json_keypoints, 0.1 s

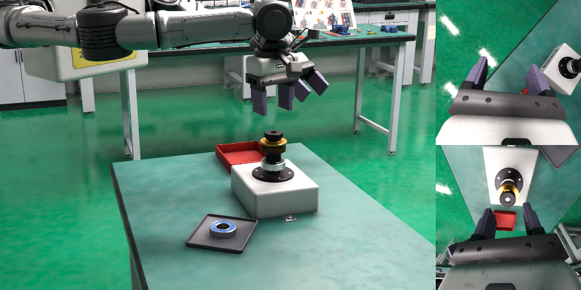R 660 -5 214, 1 4 -100, -30 -95 -4, 52. L 582 250 186, 79 2 -61, 3 -100 0, 72. Base. Camera 1361 -901 521, -65 68 -33, 73 69 -2
{"right": {"points": [658.9, -9.6, 334.1, 670.8, 29.0, 215.5, 649.4, -39.7, 212.9]}, "left": {"points": [487.0, 247.3, 258.7, 583.8, 204.1, 185.9, 580.9, 296.0, 185.8]}, "base": [0.0, 0.0, 0.000]}

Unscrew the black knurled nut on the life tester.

{"right": {"points": [660.6, -6.6, 320.2, 676.6, 27.3, 200.6, 646.4, -38.1, 199.8]}, "left": {"points": [486.5, 248.0, 259.4, 583.2, 204.7, 186.7, 580.5, 296.6, 186.5]}, "base": [0.1, 0.0, 0.000]}
